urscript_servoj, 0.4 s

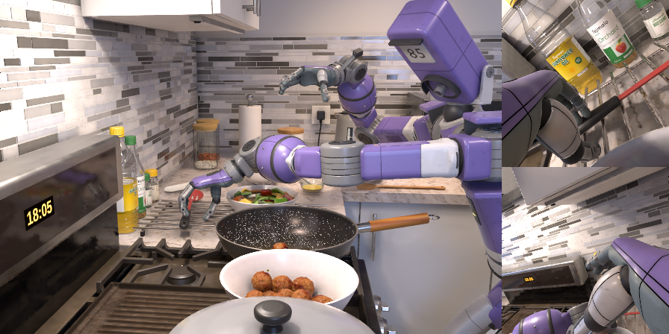R joints 98 56 -26 127 -103 62 -100, 474 -94 359, 20 84 -50, 95 -3 32, 96, tips 15 -12 123, 21 106 124, 4 106 125, -13 107 122. L joints 115 10 -93 59 37 -64 72, 750 41 46, 29 11 -95, -94 -14 -30, 37, tips 15 -22 124, 21 -74 125, 4 -72 125, -13 -73 122. Torso joints 399. Camera 444 1303 454, 12 -97 -21, -99 -13 -1
servoj([1.7063, 0.9813, -0.4485, 2.2083, -1.7894, 1.0894, -1.7503]) # right
rq_move(0) # right
set_thumb([0.015, -0.012, 0.123]) # right
set_index([0.021, 0.106, 0.124]) # right
set_middle([0.004, 0.106, 0.125]) # right
set_ring([-0.013, 0.107, 0.122]) # right
servoj([2.0137, 0.1722, -1.6281, 1.0257, 0.6371, -1.1130, 1.2620]) # left
rq_move(158) # left
set_thumb([0.015, -0.022, 0.124]) # left
set_index([0.021, -0.074, 0.125]) # left
set_middle([0.004, -0.072, 0.125]) # left
set_ring([-0.013, -0.073, 0.122]) # left
set_torso([0.399])

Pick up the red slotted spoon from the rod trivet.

servoj([2.0215, 0.1428, -1.6132, 0.9449, 0.6632, -1.0850, 1.2074]) # left
rq_move(163) # left
set_thumb([0.015, -0.021, 0.125]) # left
set_index([0.021, -0.070, 0.125]) # left
set_ring([-0.013, -0.072, 0.122]) # left
